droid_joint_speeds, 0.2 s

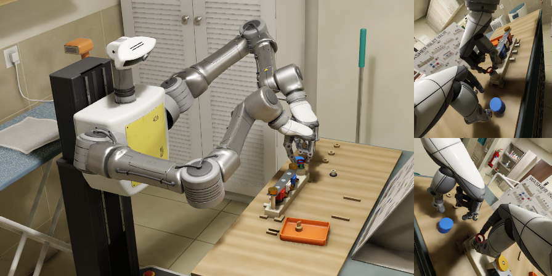R joints 86 27 -61 111 57 -87 69, 596 123 86, 3 2 -100, 88 48 4, 11, tips 15 30 134, 17 68 136, 7 47 74, -11 45 66. L joints 105 86 -98 133 83 -41 35, 568 213 78, 4 -3 -100, -76 64 -5, 28, tips 14 -20 134, 16 -82 135, 6 -47 80, -11 -43 71. Torso joints 534. Base. Camera 1183 -1477 954, -45 79 -42, 88 47 -6

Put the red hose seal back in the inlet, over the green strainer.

[-0.02, 0.01, -0.01, 0.01, -0.02, 0.01, 0.00, 1.00, 0.000, 0.000, 0.000, 0.000, 0.000, 0.000, 0.000, 0.000, 0.000, 0.000, 0.000, 0.000, -0.07, 0.01, -0.02, 0.12, -0.21, 0.02, 0.18, 0.73, 0.000, 0.000, 0.000, 0.000, 0.000, 0.000, 0.000, 0.000, 0.000, 0.000, 0.000, 0.000, 0.000, 0.000, 0.000, 0.00]
